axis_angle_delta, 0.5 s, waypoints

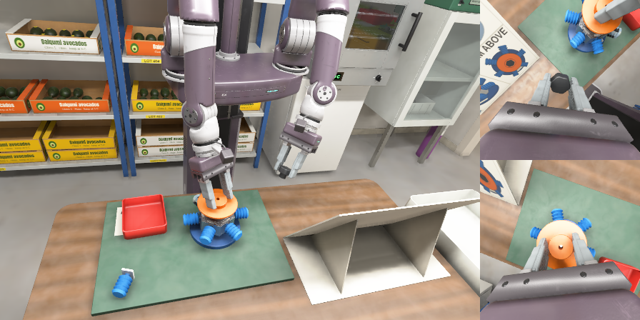R 403 -199 134, 39 14 -91, 34 -94 0, 47. L 389 1 168, 19 -39 -90, -90 -43 -1, 36. Base. Camera 876 -433 656, -69 40 -60, 42 90 12

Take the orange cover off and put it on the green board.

right position: 3.8 -8.4 1.6; rotation: 0.84 0.55 0.02 0.1; gripper: 3.7
left position: 0.0 0.0 0.0; gripper: 0.0
base: 0.0 0.0 0.0
